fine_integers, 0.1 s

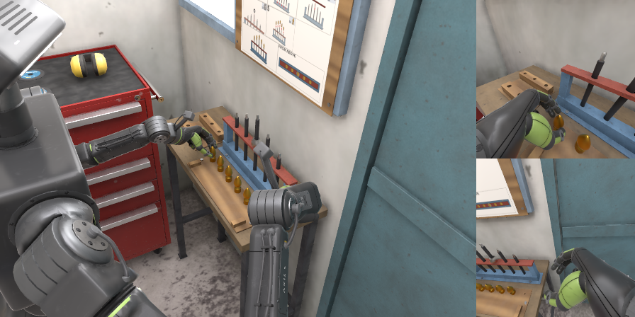R 476 -136 239, 12 67 -74, 98 -18 0, 40, tips 15 19 124, 24 75 125, 6 74 125, -10 40 66, -22 39 60. L 517 331 47, 52 -38 -77, -60 -80 0, 28, tips 15 -26 124, 24 -70 125, 6 -70 125, -10 -41 65, -21 -39 59. Base. Camera 78 -614 818, 39 69 -61, 87 -49 1
47615,-13611,23866,-19685,-16364,-7663,4033,1548,1892,12424,2389,7453,12492,628,7397,12478,-973,4021,6606,-2159,3860,5983,51722,33136,4685,26279,-8682,9564,2827,1533,-2635,12394,2353,-6963,12503,604,-6962,12492,-975,-4059,6522,-2147,-3947,5904,0,0,0

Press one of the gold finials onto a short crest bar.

47586,-13622,23880,-19673,-16359,-7674,4101,1556,1883,12426,2386,7459,12489,630,7403,12474,-973,4021,6619,-2140,3862,5989,51800,32989,4472,26288,-8676,9558,3294,1457,-2297,12389,2352,-7116,12528,604,-7107,12485,-976,-4040,6595,-2143,-3944,5995,-2,13,-2
